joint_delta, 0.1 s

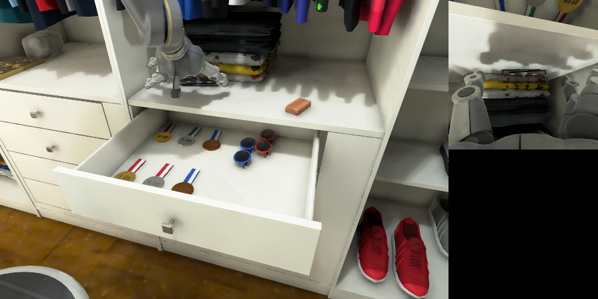R joints 49 63 9 92 88 34 117, 682 -343 187, 72 12 -68, -15 99 3, 152, tips 0 -90 176, 30 125 157, 0 87 178, -30 125 157. Torso joints 750. Camera -23 -671 478, 78 26 -57, 30 -95 -2

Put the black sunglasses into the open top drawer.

R463534501441507475543499t500499500i500500500m500500500
